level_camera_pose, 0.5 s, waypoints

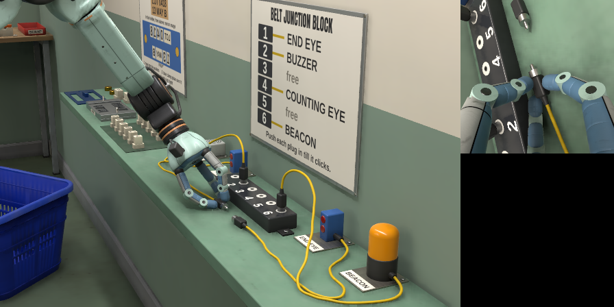R -24 493 1276, 56 74 -37, -61 67 41, 16, tips 0 -14 147, 16 6 145, -16 7 145. Base. Camera 509, 0 30 95, 100 0 0
R494623569556574463439567541016t500500500i500500500m500500500 B500500500

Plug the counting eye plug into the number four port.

R494624569556574462438567541000t500508496i489497496m510497497
